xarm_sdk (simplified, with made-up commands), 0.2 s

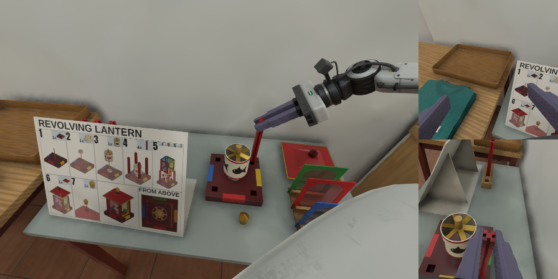R 429 -385 210, 48 63 -61, 80 -61 0, 17. L 469 333 411, 83 -17 -53, -18 -98 4, 128. Base. Head -30 44. Camera 141 -41 555, 62 -37 -69, -51 -86 0
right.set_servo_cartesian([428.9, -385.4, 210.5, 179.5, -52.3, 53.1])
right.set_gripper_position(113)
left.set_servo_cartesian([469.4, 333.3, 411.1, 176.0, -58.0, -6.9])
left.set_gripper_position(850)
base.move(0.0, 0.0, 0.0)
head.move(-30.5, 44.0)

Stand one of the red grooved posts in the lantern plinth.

right.set_servo_cartesian([429.3, -385.5, 210.6, 179.7, -52.5, 53.1])
right.set_gripper_position(53)
left.set_servo_cartesian([469.5, 333.2, 411.1, 176.0, -58.0, -6.9])
base.move(-0.1, 0.0, 0.0)
head.move(-30.3, 44.0)
